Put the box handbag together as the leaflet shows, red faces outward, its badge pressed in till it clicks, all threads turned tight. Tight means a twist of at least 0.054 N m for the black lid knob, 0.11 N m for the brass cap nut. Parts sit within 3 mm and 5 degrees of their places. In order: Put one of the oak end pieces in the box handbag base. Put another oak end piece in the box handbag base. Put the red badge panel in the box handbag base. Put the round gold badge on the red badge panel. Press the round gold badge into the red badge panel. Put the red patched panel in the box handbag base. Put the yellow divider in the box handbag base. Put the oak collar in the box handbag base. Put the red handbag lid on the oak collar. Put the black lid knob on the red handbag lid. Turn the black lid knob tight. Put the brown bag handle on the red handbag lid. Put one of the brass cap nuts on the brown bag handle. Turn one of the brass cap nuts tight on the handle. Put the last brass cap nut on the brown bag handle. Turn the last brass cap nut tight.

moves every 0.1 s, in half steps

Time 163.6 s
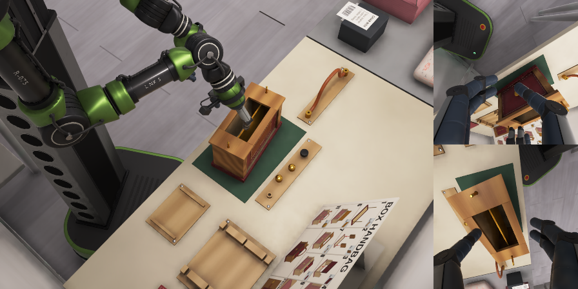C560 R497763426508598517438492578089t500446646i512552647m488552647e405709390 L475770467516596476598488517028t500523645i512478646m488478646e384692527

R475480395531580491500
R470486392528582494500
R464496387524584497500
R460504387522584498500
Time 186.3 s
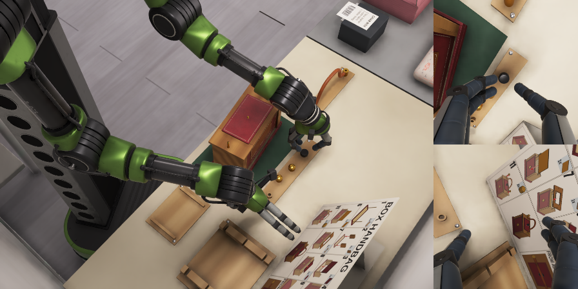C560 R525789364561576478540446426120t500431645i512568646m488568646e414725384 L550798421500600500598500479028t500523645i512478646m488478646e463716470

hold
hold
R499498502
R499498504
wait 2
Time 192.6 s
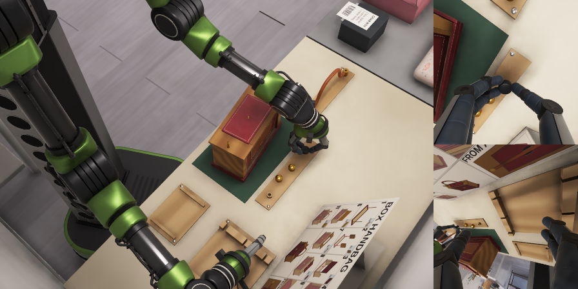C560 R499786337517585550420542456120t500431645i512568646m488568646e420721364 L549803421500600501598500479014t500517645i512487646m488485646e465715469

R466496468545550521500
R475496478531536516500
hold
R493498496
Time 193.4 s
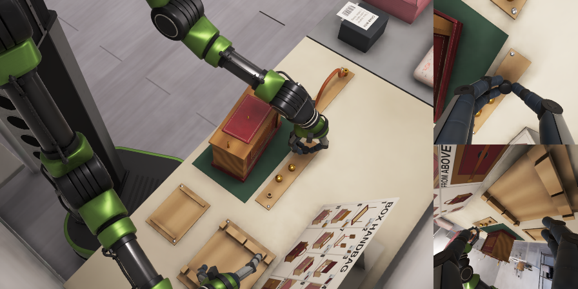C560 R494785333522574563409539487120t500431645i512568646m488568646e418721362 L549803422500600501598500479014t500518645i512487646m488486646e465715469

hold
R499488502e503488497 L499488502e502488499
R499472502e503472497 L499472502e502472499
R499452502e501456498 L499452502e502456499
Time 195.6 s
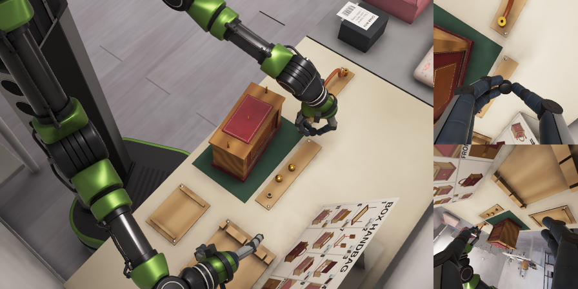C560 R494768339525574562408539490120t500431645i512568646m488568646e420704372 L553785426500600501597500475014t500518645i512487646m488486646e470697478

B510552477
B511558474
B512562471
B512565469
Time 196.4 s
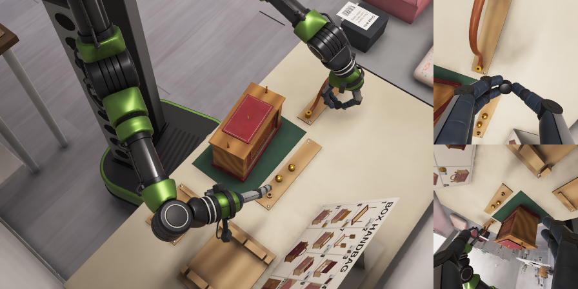C560 R501768374536574557408539507120t500431645i512568646m488568646e432703416 L574785449500600500591500458014t500518645i512487646m488486646e500697512

Li500504499m500509497 B512560473
B510554475
B509547478
B507540482
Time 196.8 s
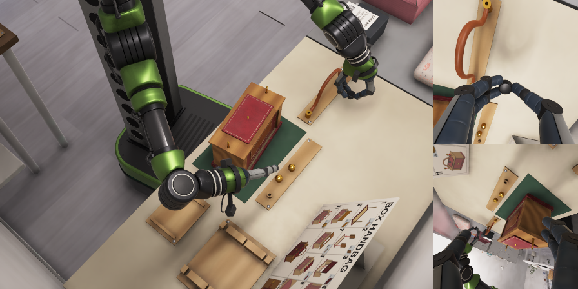C560 R506768388539574554409539514120t500431645i512568646m488568646e440703435 L584785457500600500587500451014t500518645i512487646m488486646e515697526

B506532485
B504522489
B502512494
hold
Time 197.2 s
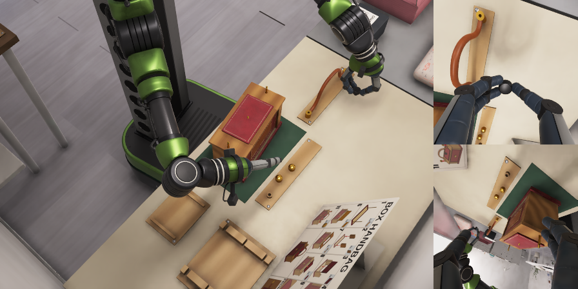C560 R508768393541575553409538516120t500431645i512568646m488568646e444703443 L588785460500600500586501449014t500518645i512487646m488486646e522697531

hold
hold
hold
hold
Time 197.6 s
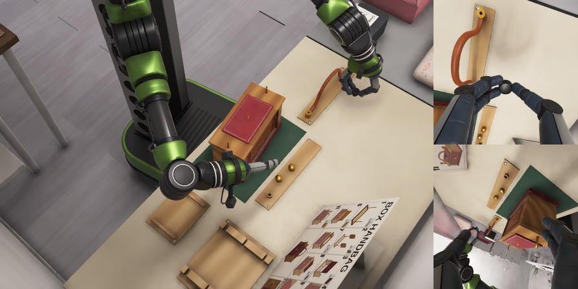C560 R507768391541574553409539516120t500431645i512568646m488568646e444703443 L587785459500600501586500449014t500518645i512487646m488486646e522697531

hold
hold
hold
hold
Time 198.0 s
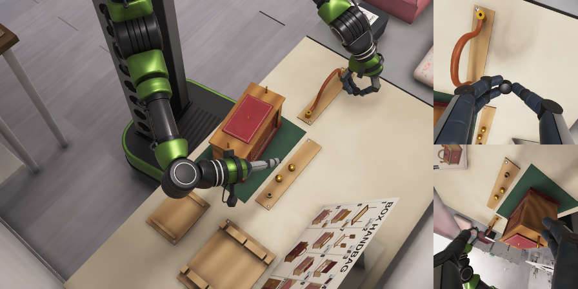C560 R507768392541574553409539516120t500431645i512568646m488568646e444703443 L587785459500600501586500449014t500518645i512487646m488486646e522697531

hold
hold
hold
hold
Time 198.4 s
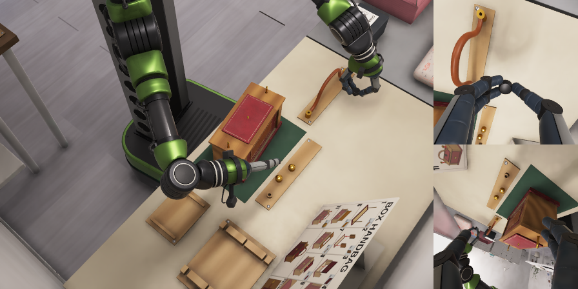C560 R507768392541574553409539516120t500431645i512568646m488568646e444703443 L587785459500600501586500449014t500518645i512487646m488486646e522697531

hold
R483504505507506504500 L482486497500492500500
R464512504515512508500 L459474488500482500500
R435516497525518516500 L432458480500468500500
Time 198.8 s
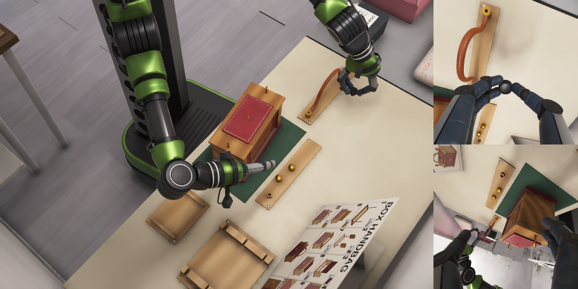C560 R504769392541573555409535522120t500431645i512568646m488568646e443704443 L584783458500600501589501454014t500518645i512487646m488486646e520698531

R412518491533524520500 L411446473500458500500
R398526493540530524500 L395440467500450500500
R400540507545532527500 L388440463499446498500
R434556533542530526500 L382446462500444500500
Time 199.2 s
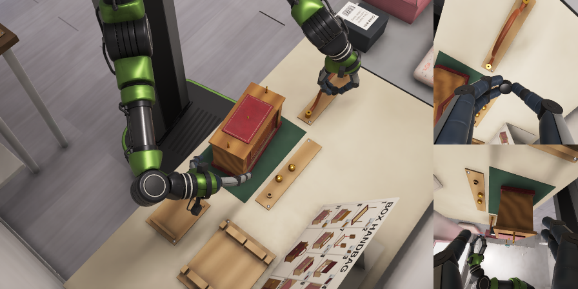C560 R490773391542566563410519540120t500431645i512568646m488568646e440703441 L569775453500600500597500476014t500518645i512487647m488486646e512700532

R474566555535526521500 L381450461500442500500
R505562563523518516500 L379456459500440500500
R518550557516512512500 L376462458500438500500
R515530537 L372470459500438500500
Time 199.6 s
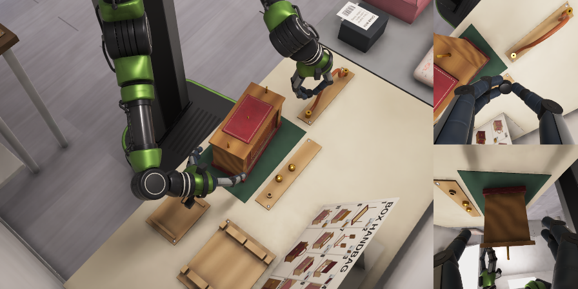C560 R488784400543559568415501553120t500431645i512568646m488568646e439704443 L547767445501600500599500514014t500518645i512487647m488486646e506699526

L370476457501438502500
L369484456502438501500
L369492456502438501500
R501498502 L372500459502440501500
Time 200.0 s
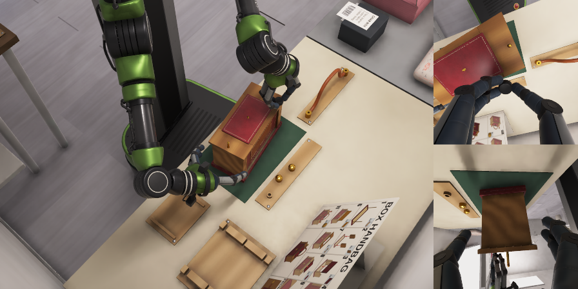C560 R489785402543559569415500553120t500431645i512568646m488568646e439704444 L526765437501600500588499547014t500518645i512487647m488486646e501693515

L379506461501442502500
L396508469501450502500
L416508476500460500500
L448504485500474500500
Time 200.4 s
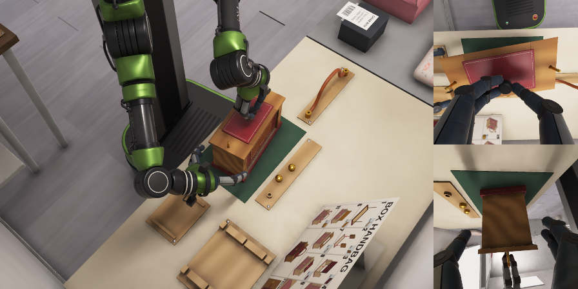C560 R489785402543559569415500553120t500431645i512568646m488568646e439704444 L509767432501600500572499569014t500518645i512487647m488486646e495684503

L474500495
hold
hold
L499498504
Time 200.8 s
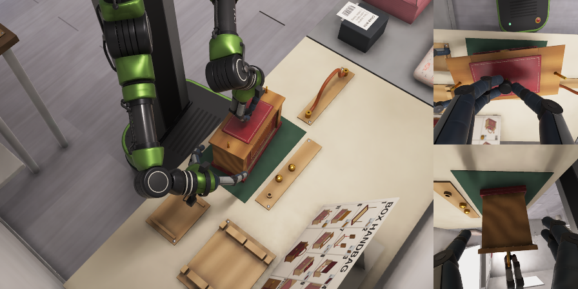C560 R489785402543559569415500553120t500431645i512568646m488568646e439704445 L507767431501600500569499572014t500518645i512487647m488486646e494681500

hold
hold
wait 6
L502502506
L502504508500498500500
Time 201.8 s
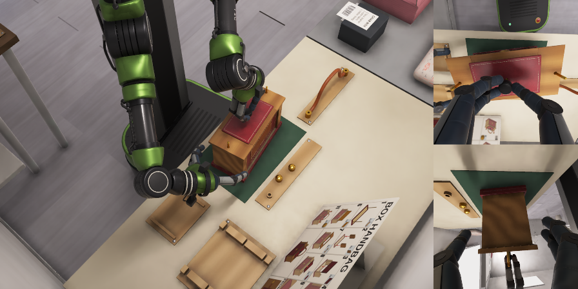C560 R489785402543559569415500553120t500431645i512568646m488568646e439704444 L507767431500600500570500572014t500518645i512487647m488486646e494681500

L502504508
hold
hold
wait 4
L499502504498498501500
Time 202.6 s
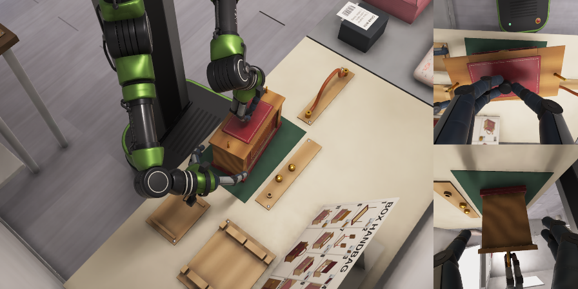C560 R489785402543559569415500553120t500431645i512568646m488568646e439704444 L508768432500600500569499573014t500518645i512487647m488486646e494681500

L499504504
L499506504
L499506502
L499506502
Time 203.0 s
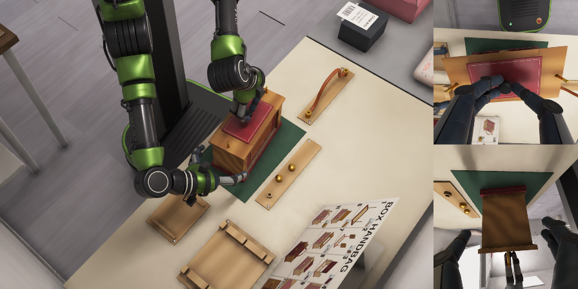C560 R489785402543559569415500553120t500431645i512568646m488568646e439704444 L508769432500600500568500573014t500518645i512487647m488486646e494681500

L499506504
hold
hold
hold
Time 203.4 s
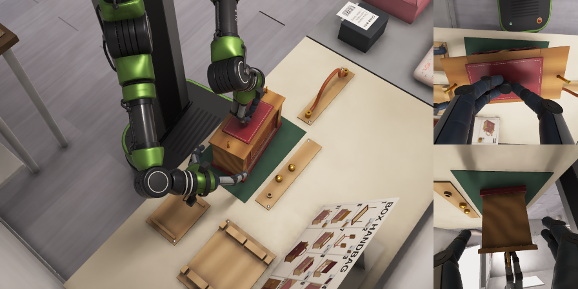C560 R489785402543559569415500553120t500431645i512568646m488568646e439704444 L508770432500600500568500573014t500518645i512487646m488486646e494680499

R505504511 L499500504500540500500
R509510518 L499500504500580500500
R513514523 L499500504500610500500
R513514525 L502500506500622500500
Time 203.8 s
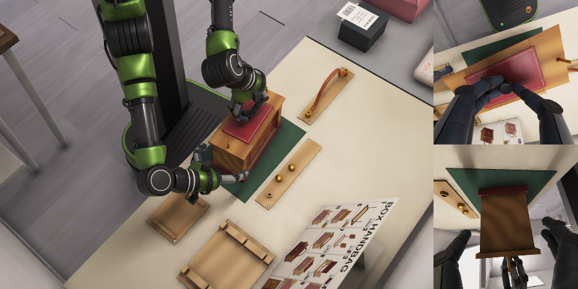C560 R491787404543559569415500553120t500431645i512568646m488568646e440705445 L508770432499600500592501539014t500518645i512488646m488486646e493687506

R513516525 L502500506500624500500
R513516525 L502500506498626499500
R513516525 L499500504498626499500
R515516525 L499500504498628499500
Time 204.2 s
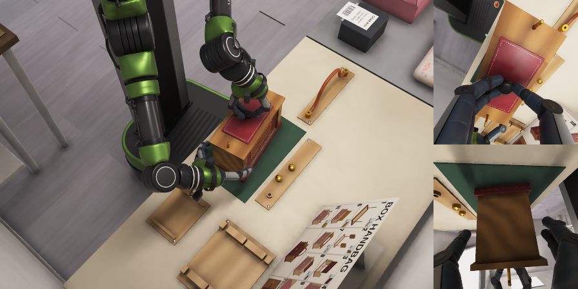C560 R493790408543559569415500553120t500431645i512568646m488568646e440705447 L508770432498600501595502470014t500518645i512488646m488486646e493697520

L499500504498628499500
R505506511 L501500504498626499500
R502500506 L501500504498626499500
L502500501496620499500
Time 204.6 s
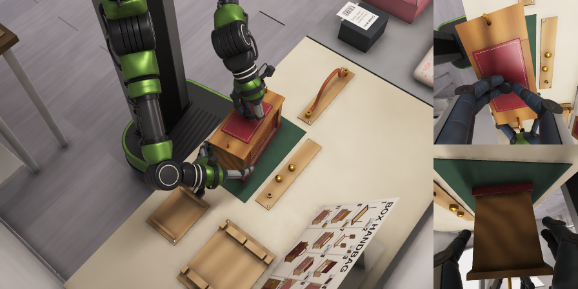C560 R494791409543559569415500553120t500431645i512568646m488568646e441705447 L508770432499600502553502415014t500518645i512488646m488487646e495702531

L502498501496586499500
L502498501496548499500
hold
hold
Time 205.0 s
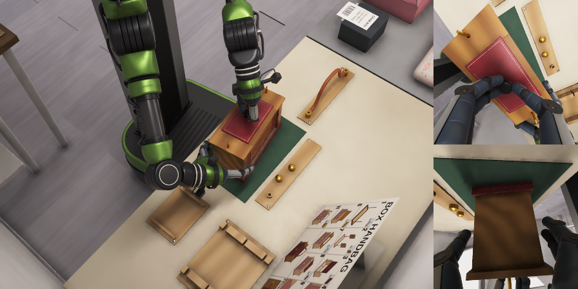C560 R494791409543559569415500553120t500431645i512568646m488568646e441705448 L508770432500600501526501403014t500518645i512488646m488486646e496703534

hold
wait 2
Rt500509500i500491500m500491500 Lt500496499i500502499m500504498
Rt500512500i500487500m500488500 Lt500499500i500501500m500501500
Rt500507500i500496500m500496500 Lt500501500i500498500m500499500
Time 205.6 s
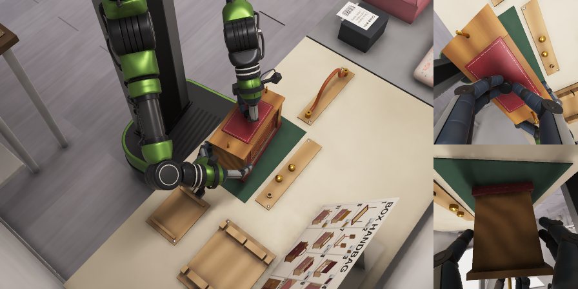C560 R494791409543559569415500553110t500436646i512563647m488563647e441705448 L508770432500600500526500403015t500518645i512487646m488486646e496703534

Rt500508501i500494501m500494501 Lt500503500i500497500m500497500
Rt500503500i500496500m500496500 Lm500498500
Rt500508501i500493501m500493501
Rt500519500i500486501m500487501 Lt500499500
Rt500525500i500482501m500483501
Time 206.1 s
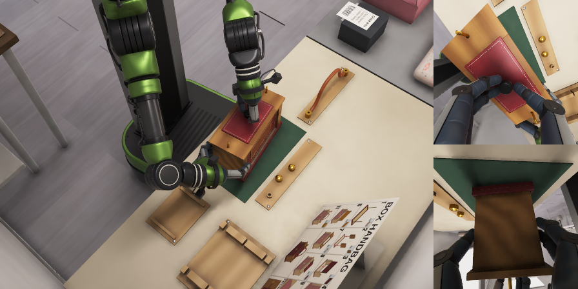C560 R494791409543559569415500553094t500445646i512556647m488556647e441705448 L508770432500600500526500403020t500521645i512484647m488484646e496703534

Rt500521500i500484501m500485501 Lt500498500
Rt500519500i500485501
Rt500515500i500487500m500488500 L498486501
Rt500513500i500489500m500490500 L499470498
Rt500511500i500491500m500491500 L499462496
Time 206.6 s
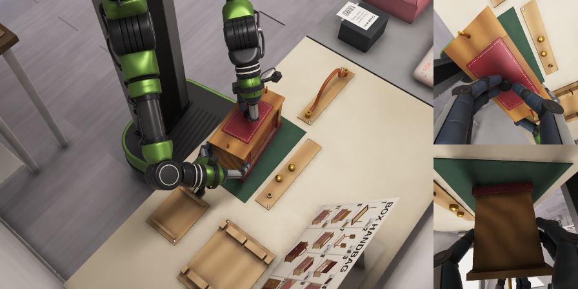C560 R494791409543559569415500553094t500444645i512556647m488555647e441705448 L508767431500600500526500403018t500519646i512484647m488484646e496703534

R499498502t500509501i500493501m500493501 Li500497500m500498500
Rt500507501i500495501m500496501 Lt500501500
Rt500505501i500496501m500497501
Rt500504500i500497500m500497500
Rt500506500i500495500m500496500 Lm500499500
Rt500510501i500492501m500493501 L499498502
Rt500509501i500493501m500494501
Rt500506501i500495501m500496501
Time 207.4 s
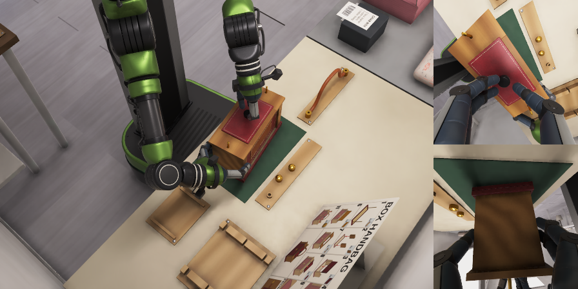C560 R494791409543559569415500553095t500444645i512556647m488556647e441705447 L508765431500600500526500403022t500520646i512481647m488481646e496703534

Rt500505501i500496500m500497500
hold
Rt500507501i500495500m500496500
Rt500508501i500494501m500495501
hold
Ri500495501
Ri500494500 L501498502500478500500t500495500i500505500m500504500
Rt500510501i500492501m500493501 L501498504500440500500
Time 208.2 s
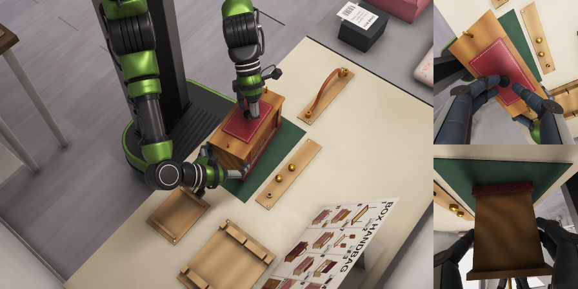C560 R494791409543559569415500553095t500444646i512556647m488556647e441705447 L508765431500600501531501405018t500518646i512483647m488483646e496703534

L499498504500402500500t500495500i500505500m500504500
L499498504499374498500t500495500i500505500m500504500
Rm500493500 L501498502499358498500t500496500i500504500m500504500
L502498501499352496500t500497500m500504500
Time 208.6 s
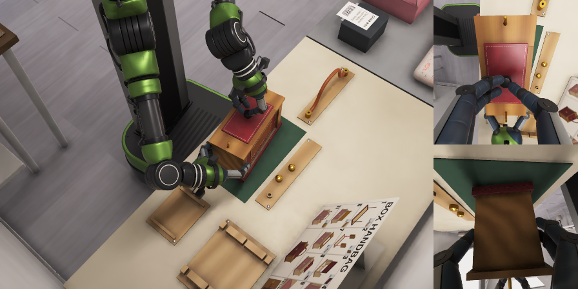C560 R494791409543559569415500553094t500444646i512556647m488556647e441705447 L508765431498600501585502447007t500512646i512489647m488487646e494701528

Rt500511500 L503496503499350496500t500496498i500503499m500502499
Rt500510501 L504496505499350498500t500499500i500501500m500501500
Rt500509501m500494501 L502496506501348498500m500501500
Rt500508501i500494501m500495501 L500496506502348499500
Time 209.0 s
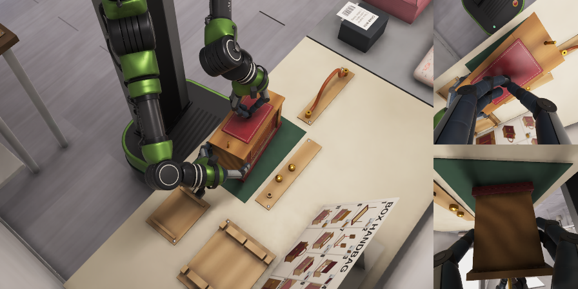C560 R494791409543559569415500553094t500444646i512556647m488556647e441705448 L508765431499600499596501529004t500511645i512490647m488489646e493693514

Rt500507500i500494500 L500498506504362499500
L500504508504406499500
Rt500509500i500493500m500494500 L500510508504464499500
Rt500508501i500494501m500495500 L499510504502538499500
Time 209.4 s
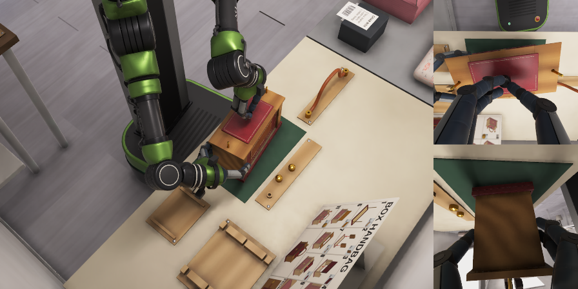C560 R494791409543559569415500553094t500444645i512556646m488556647e441705448 L508766432500600500572500569004t500511646i512490646m488490646e494684503

Rt500506501i500496501m500496500 L499506502500596500500
Rt500504501i500497500m500498500 L499506504500632500500
Rt500503501 L501504504500646500500
Rt500504501 L501504504501652498500i500498502
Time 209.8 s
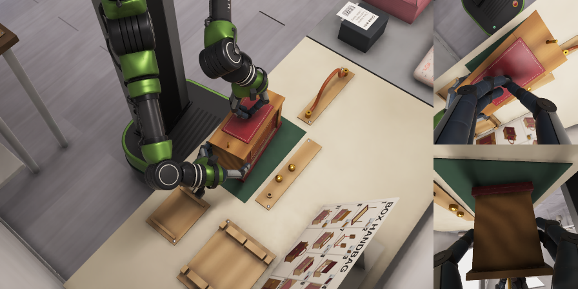C560 R494791410543559569415500553096t500443645i512556646m488556647e441705448 L508766431498600499598502518003t500511646i512491646m488490646e493692513

Rt500506501 L501504504499654496500
Rt500508501i500496501m500496501 L501504504499654496500i500498502
Rt500508501i500495501 L501504504497652497500
Rt500508501i500494501m500495501 L502504501497646497500i500497502
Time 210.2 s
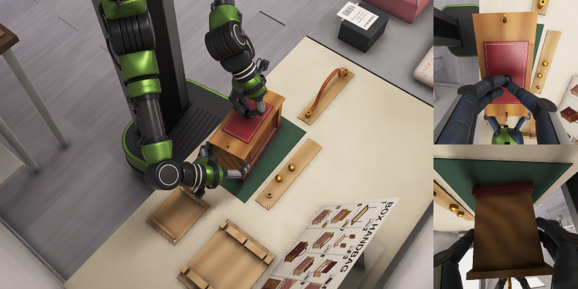C560 R494791409543559569415500553095t500444646i512556647m488556647e441705447 L508766431498600502578502437004t500511646i512491646m488490646e494700527

Rt500510501i500492501m500493501 L502502501495634497500
Rt500512501i500491501m500492501 L502496501493598498500
Rm500492500 L502490501494552500500
L504488501496488499500
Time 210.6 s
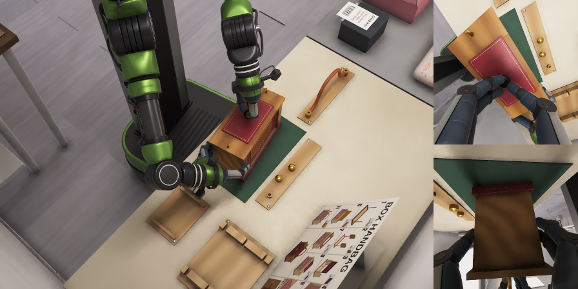C560 R494791409543559569415500553094t500444646i512556647m488556647e441705447 L508766431500600500529501404005t500511646i512489648m488490646e496703533

L503490503498432501500i500499500
L501494504500390500500i500501499
L501496504500366500500
Rt500510501i500492501m500493501 L501496502499356498500i500501499
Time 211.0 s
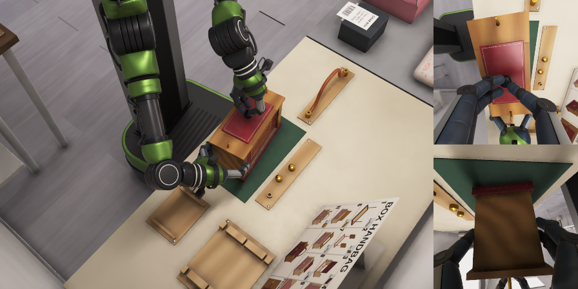C560 R494791409543559569415500553094t500444646i512556647m488556647e441705448 L508765431498600501570502429005t500511646i512489647m488490646e494701530

Rm500494501 L503496503499350496500
Rt500509501i500493501 L503496503499348496500
Rt500509500 L501496504501348498500
Rt500510500i500491500m500492500 L499496504501348498500
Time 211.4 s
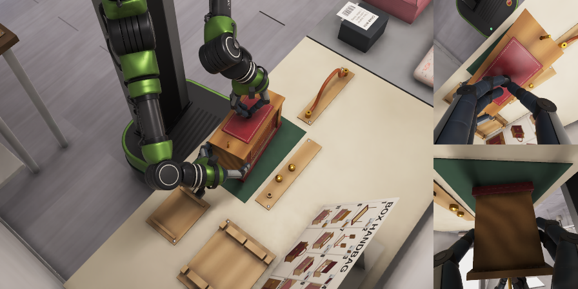C560 R494791409543559569415500553094t500444646i512556647m488556647e441705448 L508765431499600499599502516004t500511646i512490646m488490646e493694516

Rt500511501m500492501 L500496506502350499500
L500500508504380499500
Rt500508501i500494501m500494501 L500506508504426499500
Rt500506501i500495501m500496501 L500510506502494499500
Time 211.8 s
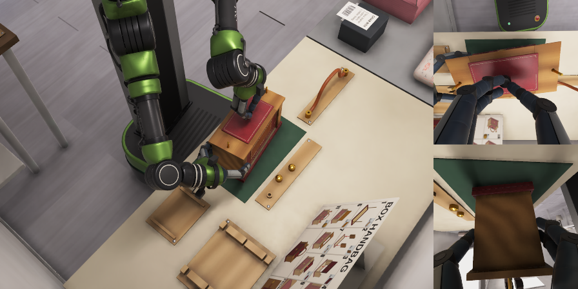C560 R494791409543559569415500553095t500444646i512556646m488556647e441705448 L508766432500600500571500570004t500511646i512490646m488490646e494684503

L499508502500564500500
Rt500507500m500495500 L501506502500614500500
Rt500511500i500491500m500492500 L501504504502640499500
Rt500513501i500490501m500491501 L501504504501648498500i500499502
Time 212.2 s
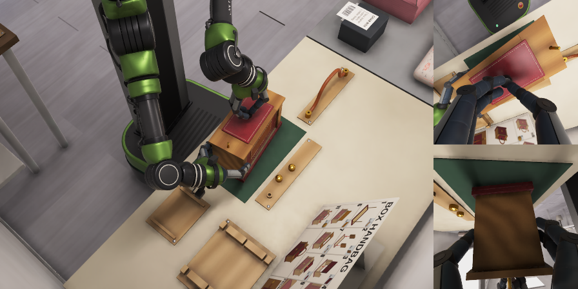C560 R494791409543559569415500553094t500444645i512556647m488556647e441705448 L508766431499600499596501529004t500511646i512491645m488490646e493690511

Rt500512501i500491501m500492501 L501504504499652498500i500499502
Rt500509501i500494501m500495501 L501504504499654498500i500499502
Rt500507500i500495500m500496500 L501504504497654497500
Rt500506500 L501504502497650497500i500498502
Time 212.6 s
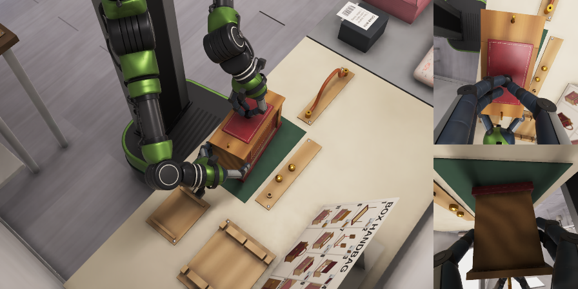C560 R494791409543559569415500553095t500444645i512556647m488556647e441705447 L508766431498600502585503448004t500511646i512491646m488490646e494699525

Ri500495500m500496500 L502504501495642497500
Rt500505501i500497501m500497500 L502500499495622497500
Rt500504501m500499500 L504492499493580498500
Rt500503501i500498500 L502490501496526499500
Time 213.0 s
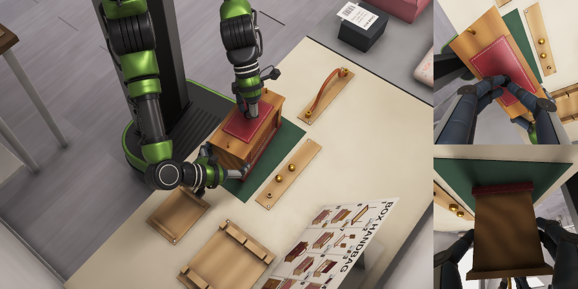C560 R494791409543559569415500553096t500444645i512556647m488556646e441705447 L508766431500600501530501405005t500511646i512489648m488490646e496702533

Ri500497500 L502490501496464499500
Rt500507501i500495501m500495501 L501492504498414501500i500500499
Rt500508501i500493501m500494501 L501494504500380500500i500501499
L503496503499362498500i500501499
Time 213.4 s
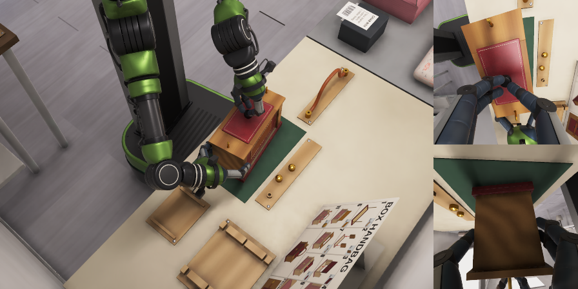C560 R494791409543559569415500553095t500444646i512556647m488556647e441705448 L508765431498600501569502428005t500511646i512489647m488490646e495702531

Rt500509501m500494501 L502496501499352498500
Ri500493501 L502496501499350496500
L503496503499348496500
Ri500492501m500493501 L502496506501348498500
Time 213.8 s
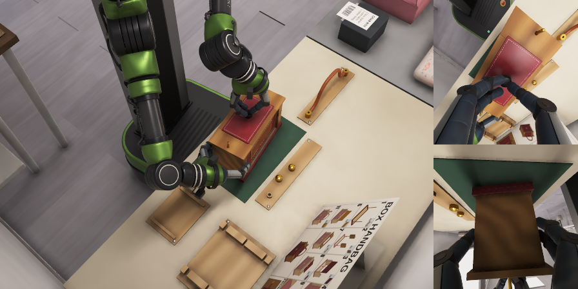C560 R494791409543559569415500553095t500444646i512556647m488556647e441705448 L508765431499600499600501504004t500511646i512490647m488490646e493696519

Rt500510501m500492501 L500496506501348498500
Ri500491500 L498496507504358499500
Rt500511500 L500502508504396499500
L500508508504450499500
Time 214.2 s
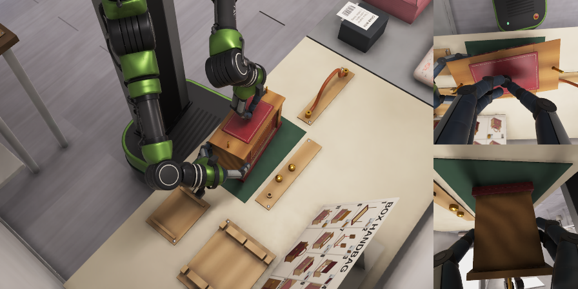C560 R494791409543559569415500553094t500444646i512556647m488556647e441705448 L508766432500600499576501565004t500511646i512490647m488490646e494685504

Rt500510501i500492501 L502510506502524499500
Rt500508501i500493501m500494500 L499506502501586502500
Rt500506501i500495501m500496500 L501506502500626500500
L501504504500644500500
